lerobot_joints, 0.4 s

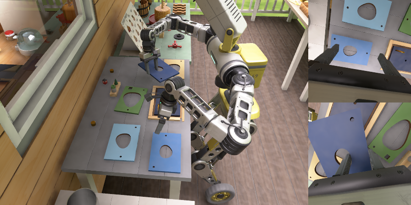R joints 89 51 -82 109 -78 92 -63, 398 -176 132, -10 17 -98, 85 52 0, 48. L joints 86 70 -69 123 -93 93 42, 405 268 175, 28 -6 -96, -19 -98 0, 110. Torso joints 364. Base. Camera 480 1007 956, -5 -74 -67, -100 9 -2
{"right_j1.pos": 89.3, "right_j2.pos": 51.4, "right_j3.pos": -81.6, "right_j4.pos": 109.3, "right_j5.pos": -77.8, "right_j6.pos": 92.4, "right_j7.pos": -62.7, "right_grip.pos": 44, "left_j1.pos": 86.2, "left_j2.pos": 69.7, "left_j3.pos": -69.0, "left_j4.pos": 123.5, "left_j5.pos": -92.5, "left_j6.pos": 93.1, "left_j7.pos": 41.8, "left_grip.pos": 100, "t1.pos": 364.0, "forward.pos": 0.0, "left.pos": 0.0, "turn_left.pos": 0.0}

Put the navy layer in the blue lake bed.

{"right_j1.pos": 89.8, "right_j2.pos": 41.1, "right_j3.pos": -82.6, "right_j4.pos": 114.8, "right_j5.pos": -82.5, "right_j6.pos": 85.8, "right_j7.pos": -22.5, "right_grip.pos": 35, "left_j1.pos": 86.2, "left_j2.pos": 69.7, "left_j3.pos": -69.0, "left_j4.pos": 123.5, "left_j5.pos": -92.5, "left_j6.pos": 93.0, "left_j7.pos": 41.8, "left_grip.pos": 100, "t1.pos": 364.1, "forward.pos": 0.0, "left.pos": 0.0, "turn_left.pos": 0.0}
